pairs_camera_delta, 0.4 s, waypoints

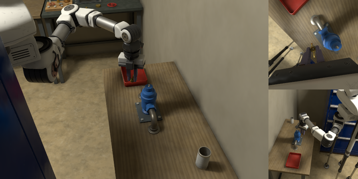R -9 -52 1141, 2 77 63, 97 14 -19, 18. Base. Camera 1662, -1 -77 -63

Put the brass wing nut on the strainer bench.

position x=-46 y=+73 z=+87 rotation rx=-0.1 ry=-0.1 rz=+0.2 grip=-17 | base forward=+0 left=+0 turn_left=+0.0
